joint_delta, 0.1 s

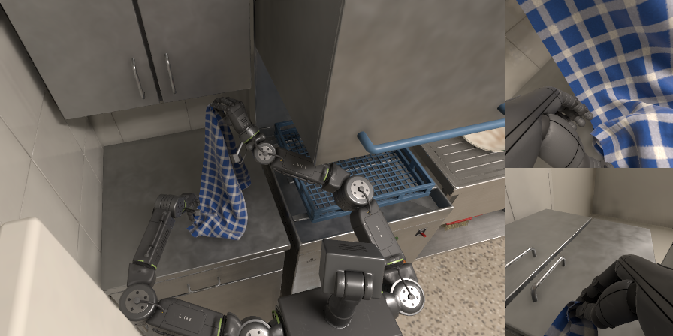R joints 113 -2 -84 58 -26 -32 120, 639 178 518, 82 57 -2, 1 1 100, 0, tips 12 35 104, 18 43 106, 4 42 105, -11 38 102, -23 39 92. L joints 114 66 -106 95 101 -58 9, 561 305 119, -4 -12 -99, -93 36 0, 55, tips 13 -5 105, 18 -73 106, 3 -73 105, -10 -74 102, -24 -75 92. Torso joints 562. Camera -178 266 1188, 63 -15 -76, -25 -97 -1

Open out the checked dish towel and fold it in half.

R519486494501464464538500t507540472i497477487m500488493r500500500l500501500 L490534528436621470439500t500500500i500499499m500500500r500500500l500500501
